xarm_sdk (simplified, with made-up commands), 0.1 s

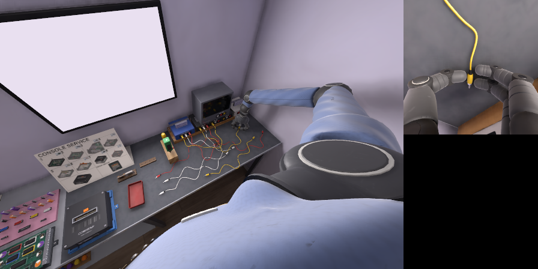R 656 -716 4, 6 -9 -99, 80 60 -1, 15, tips 0 -20 159, 15 18 160, -15 18 160. Base. Head -29 52. Camera 122 -47 926, 54 -29 -79, -48 -88 0
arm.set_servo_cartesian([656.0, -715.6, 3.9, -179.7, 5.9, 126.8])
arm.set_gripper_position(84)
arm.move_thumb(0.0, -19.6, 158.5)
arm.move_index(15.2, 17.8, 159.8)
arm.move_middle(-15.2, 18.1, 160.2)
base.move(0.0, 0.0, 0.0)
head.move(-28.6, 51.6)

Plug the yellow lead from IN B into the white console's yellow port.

arm.set_servo_cartesian([655.3, -715.7, 5.8, -179.7, 5.8, 127.3])
arm.set_gripper_position(33)
arm.move_thumb(0.0, -14.6, 158.5)
arm.move_index(15.2, 12.8, 159.8)
arm.move_middle(-15.2, 13.8, 160.1)
head.move(-28.7, 51.6)
